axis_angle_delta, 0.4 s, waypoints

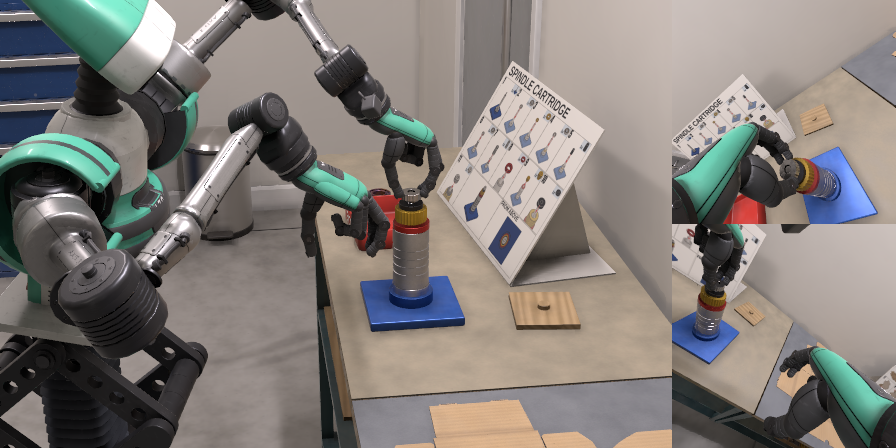R 428 -149 219, 0 0 -100, 98 19 0, 67, tips 15 6 125, 24 87 126, 6 87 126, -10 40 66, -21 39 60. L 512 87 210, 0 0 -100, -94 -34 0, 24, tips 16 -26 124, 24 -64 125, 6 -66 125, -10 -41 57, -21 -40 52. Camera 600 -1528 875, -12 91 -41, 99 12 -2

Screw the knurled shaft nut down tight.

right position: 0.0 0.1 0.0; rotation: -0.98 -0.18 -0.08 0.1; gripper: 6.7; thumb: 0.0 0.0 0.0; index: 0.0 0.0 0.0; middle: 0.0 -0.1 0.0; ring: 0.0 0.0 0.0; little: 0.0 0.0 0.0
left position: 0.0 0.1 -0.2; rotation: 0.01 0.00 -1.00 49.6; gripper: 0.9; thumb: 0.0 -2.0 -0.6; index: -0.2 1.0 -0.3; middle: -0.1 0.8 -0.3; ring: -0.1 -0.2 -0.1; little: 0.0 -0.1 -0.1
